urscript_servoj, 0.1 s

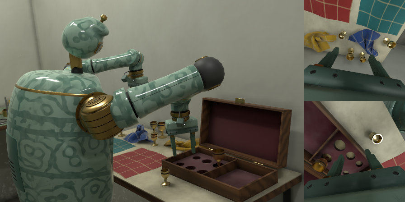R joints 120 21 -116 112 122 -79 36, 436 -72 112, 3 -2 -100, -95 33 -3, 59. L joints 120 68 -100 97 132 -114 76, 506 412 214, 9 1 -100, -18 98 0, 84. Torso joints 264. Base. Camera -231 -1178 586, 44 87 -21, 88 -46 -8
servoj([2.1027, 0.3707, -2.0278, 1.9535, 2.1284, -1.3853, 0.6338]) # right
rq_move(118) # right
servoj([2.0916, 1.1892, -1.7452, 1.6924, 2.3076, -1.9831, 1.3324]) # left
rq_move(60) # left
set_torso([0.264])
set_base([0.000, 0.000, 0.0000])

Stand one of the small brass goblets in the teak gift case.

servoj([2.1262, 0.3617, -2.0346, 2.0687, 2.0916, -1.3520, 0.7430]) # right
rq_move(125) # right
set_base([0.000, 0.000, 0.0001])
